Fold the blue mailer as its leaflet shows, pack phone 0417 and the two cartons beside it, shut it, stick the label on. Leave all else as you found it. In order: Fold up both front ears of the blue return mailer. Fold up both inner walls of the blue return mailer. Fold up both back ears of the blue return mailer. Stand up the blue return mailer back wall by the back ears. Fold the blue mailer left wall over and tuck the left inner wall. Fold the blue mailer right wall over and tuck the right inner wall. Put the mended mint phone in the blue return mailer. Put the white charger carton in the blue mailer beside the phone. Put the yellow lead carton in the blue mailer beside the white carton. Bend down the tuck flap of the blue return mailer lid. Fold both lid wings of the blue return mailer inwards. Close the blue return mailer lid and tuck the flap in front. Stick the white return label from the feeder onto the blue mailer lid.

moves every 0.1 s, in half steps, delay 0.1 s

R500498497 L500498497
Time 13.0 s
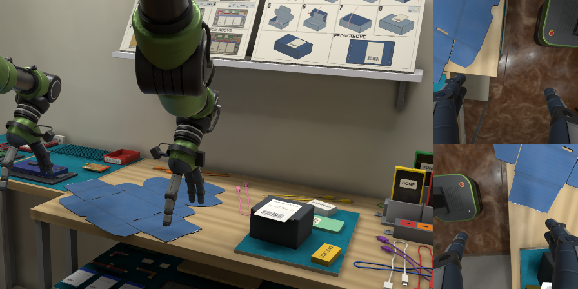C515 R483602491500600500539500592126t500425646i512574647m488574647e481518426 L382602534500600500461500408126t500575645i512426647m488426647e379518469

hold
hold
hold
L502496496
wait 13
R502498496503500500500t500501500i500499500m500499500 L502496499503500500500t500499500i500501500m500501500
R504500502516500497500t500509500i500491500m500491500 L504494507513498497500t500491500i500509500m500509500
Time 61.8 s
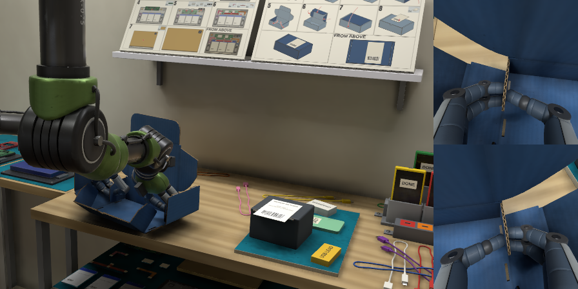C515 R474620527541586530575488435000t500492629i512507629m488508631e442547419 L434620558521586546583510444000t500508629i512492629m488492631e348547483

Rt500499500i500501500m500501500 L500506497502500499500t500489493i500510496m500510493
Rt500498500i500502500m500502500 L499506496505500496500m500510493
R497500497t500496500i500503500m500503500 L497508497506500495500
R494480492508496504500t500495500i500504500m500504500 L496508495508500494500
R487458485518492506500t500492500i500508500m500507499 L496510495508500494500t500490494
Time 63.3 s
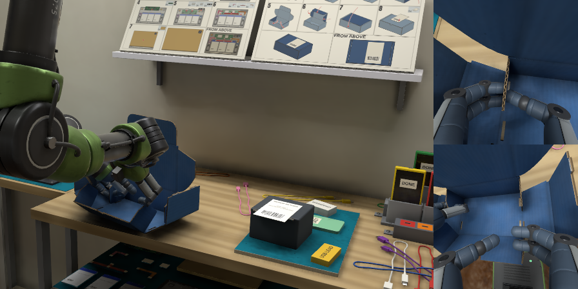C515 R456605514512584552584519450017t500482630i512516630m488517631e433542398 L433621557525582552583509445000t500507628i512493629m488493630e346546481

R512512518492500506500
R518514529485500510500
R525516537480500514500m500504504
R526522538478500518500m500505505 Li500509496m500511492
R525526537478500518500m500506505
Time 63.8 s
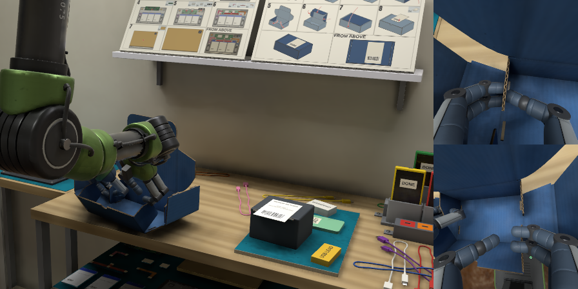C515 R460607519507589546583520448015t500482630i512516630m488513628e435545406 L433621557526582552583509445000t500507628i512493629m488493630e346546481

R522530533478500518500m500507506
R520536530478500518500m500508506
R517538524481500515500
R510536512486500511500m500508506
R503530503m500508505
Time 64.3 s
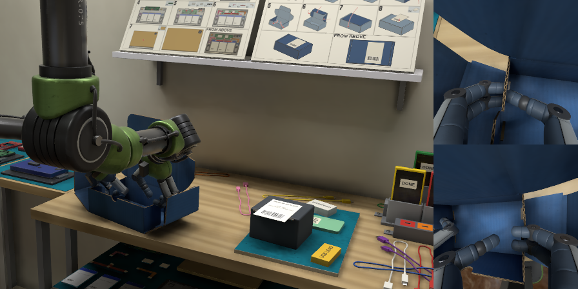C515 R464612526496595532581522446017t500482630i512516630m488515630e442547422 L433621557525582552583509445000t500507628i512493629m488493630e346546481

Ri500501501
Ri500503503m500508504
R499520496
Ri500505504
Rm500509504
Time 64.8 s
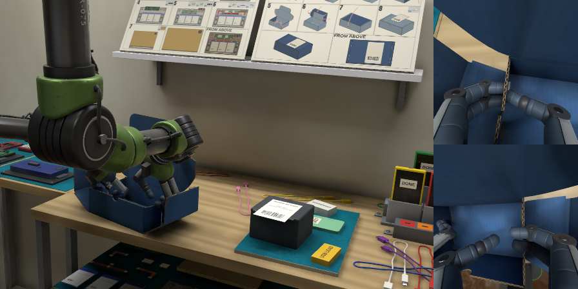C515 R465613527496595530581521445015t500482630i512514628m488516630e444547425 L433621557526582552583509445000t500507628i512493629m488493630e346546481

Ri500506505
Ri500507505 Lt500495497i500504498m500506496
Ri500508506m500508505 Lt500499500i500501500m500501500
Lt500501500i500499500m500499500
Ri500509506 Lt500503500i500497500m500497500
Lt500504500i500496500m500496500
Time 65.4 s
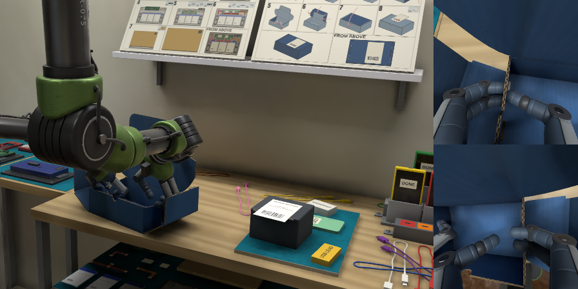C515 R465613527496595530581521445016t500482630i512514629m488517631e444547425 L433621557526582552583509445000t500508629i512492630m488492630e346546481

Ri500509506 Lt500509500i500492500m500492500
Ri500510506 Lt500517501i500484501m500482500
Lt500521501i500480501m500474499
Ri500511506 Lm500475499
Rm500506504 Lm500481498
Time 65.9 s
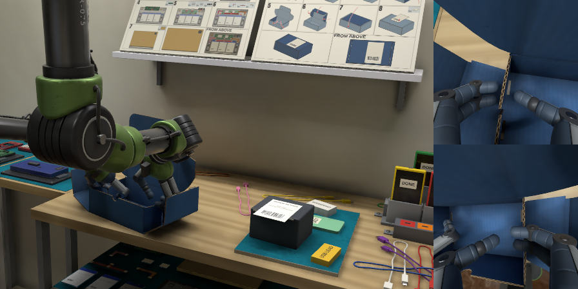C515 R465613527496595530581521445017t500482630i512515630m488518631e444547425 L433622557525582551583509445031t500524629i512477630m488476630e346546481

Lm500488499
Lm500494499
Ri500510507 L502486499495500504500m500499500
Rm500505503 L499460496488502510500m500501501
Ri500510507 L498434494479504512500m500506502
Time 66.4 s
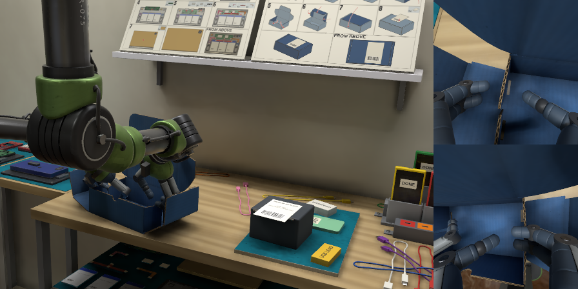C515 R465612527496595531581521445018t500482630i512516630m488518632e443547425 L433621557525583551583509445053t500533630i512468631m488459629e346546481

L494416492472508513500m500509502
Rm500505502 L492414494465510505500
L487420497462514495500
Rm500504502 L487428500462516485500
L487432503462516479500m500501500
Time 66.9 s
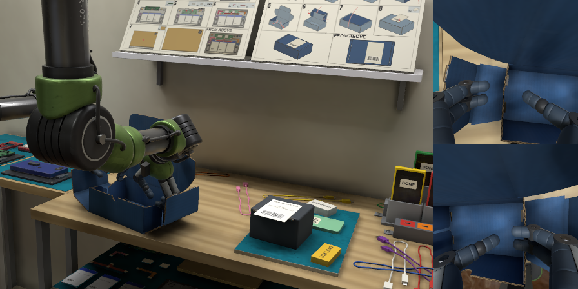C515 R465612527497595531581521445018t500482630i512517631m488518631e443547424 L431606555523592532579501439049t500533630i512468631m488467631e349547483

L490446503469514481500
Rm500504502 L494466502480510488500
hold
hold
hold
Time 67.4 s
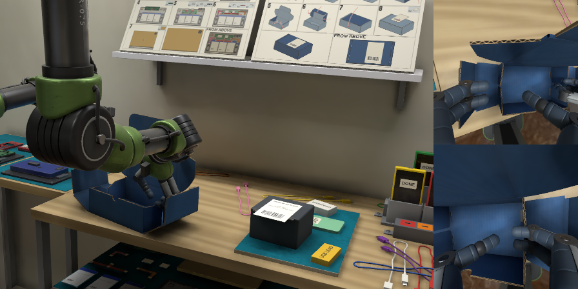C515 R465612527497595531581521445018t500482630i512517631m488518631e443547424 L430596555535593511573480434048t500533630i512468631m488467631e352547487

Rm500503502
hold
hold
L504502502
L505504503
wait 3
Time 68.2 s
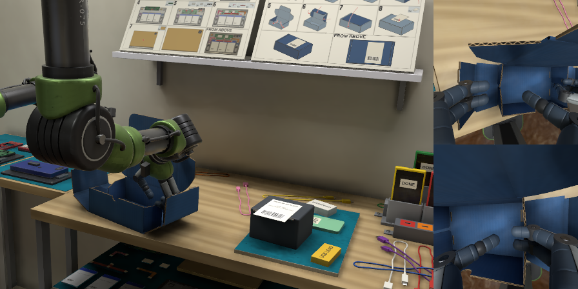C515 R465612527497595531581520445018t500482630i512517631m488518631e443547424 L430596555535593511573480434048t500533630i512468631m488467631e353547487

Rm500502502 L464504529492500496500
L428510557485502494500
Ri500510507 L400520580480504491500
L393530585477506488500
L401544578476506483500
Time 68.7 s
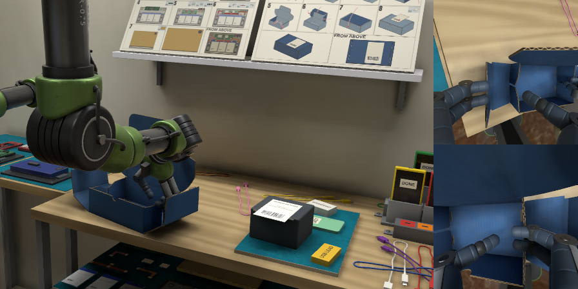C515 R465612527497595531581521445017t500482630i512516631m488517631e443547424 L419598564539592503571472435048t500533630i512468631m488468631e355547492

Ri500511507 L418556567474508477500
L461568532473510473500
L506568498472510472500
L546554462474508475500
L568536447479506481500
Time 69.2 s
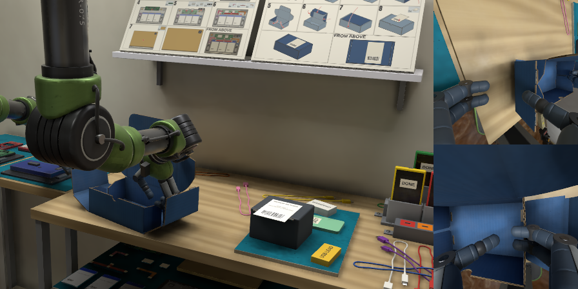C515 R464612527497595531581520445017t500482630i512516631m488517631e443547424 L409610572555582482559447439048t500533630i512468631m488468631e356544511

L571532442490506482500
Ri500511506m500503501 L567534446498504478500
L553518451504504473500
Ri500511506 L542492460508504472500
Rm500503502 L542476466515504475500
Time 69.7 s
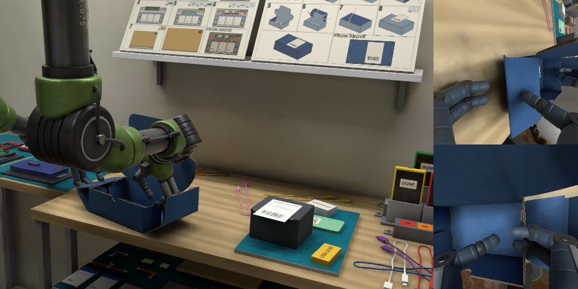C515 R465612527497595531581520445017t500482630i512516631m488517630e443547424 L422616561566571476547435440048t500533629i512468631m488468631e359543514

L549474468520502481500
L556482470525496490500
Rm500503503 L558488476530492499500
L553496483533486506500
L548502489536482512500
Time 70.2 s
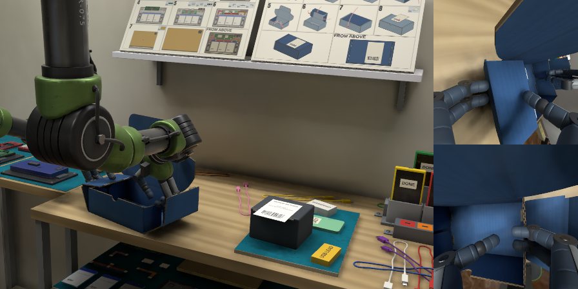C515 R464612527497595531581520445017t500482630i512517631m488517630e443547424 L432611555573568488542443430049t500533629i512467631m488468631e358546503

L536510496535480515500
Ri500512506 L527516504535478515500
L519522508537476514500
L518524509536476512500i500501500
L516524510537476511500
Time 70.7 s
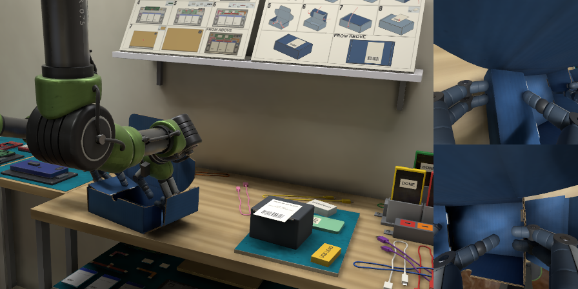C515 R464612527497595531581521445017t500482630i512517631m488517630e443547424 L438614555565574518558467425049t500533629i512467630m488467631e354547490

L514522511536474509500i500501500m500501500
L514520514538474508500
L513518513533476506500
Rm500504504 L510512510525482505500i500501500
hold
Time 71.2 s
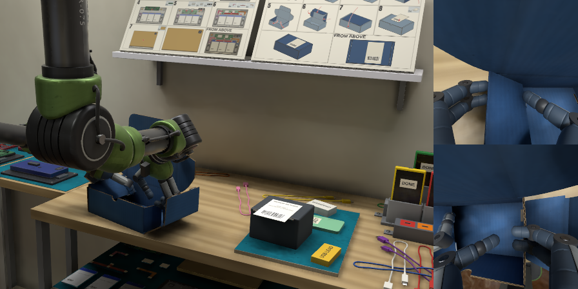C515 R464612527497595531581521445017t500482630i512517631m488517630e443547424 L441618558555569547572490432049t500533629i512468631m488468631e349547483

Ri500511505 L503504503506496501500
Rm500504503
Ri500511505 Li500502500
hold
Lt500499500
Rm500504502 Li500500501m500508500
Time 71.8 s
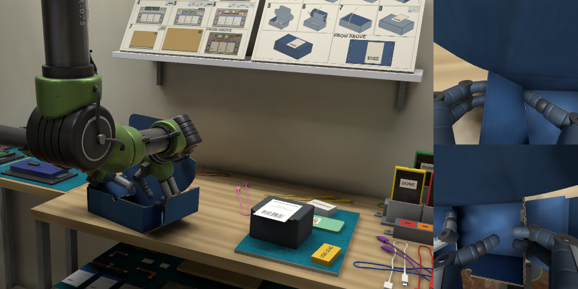C515 R465612527497595531581521445017t500482630i512517631m488517631e443547425 L441619559553568551574493433048t500533629i512468631m488468631e348547482

L500502503502500499500m500512500
L497502505504500499500i500501500m500500499
Rm500504502 L495502507504500499500t500490496i500507497m500504497
L495502507504500499500t500482491i500513495m500509495
L495502507t500478488i500516493m500514494
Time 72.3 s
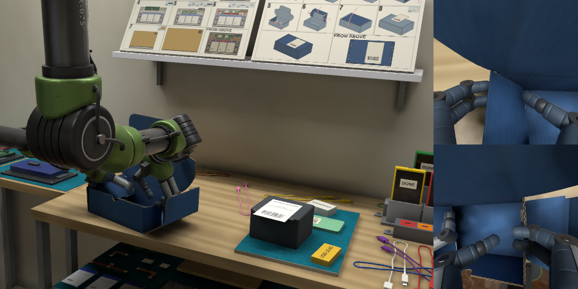C515 R465612527497595531581521445018t500482630i512517630m488517631e443547425 L440619560553566552574493433044t500532629i512470631m488472630e348547482

Ri500510506 L492502506t500485492i500512495m500512495
L494502505502500499500t500491498i500513496m500513496
L494504505t500493500i500512497m500513496
L494504505
L495506504501498502500t500489497i500513496m500513495
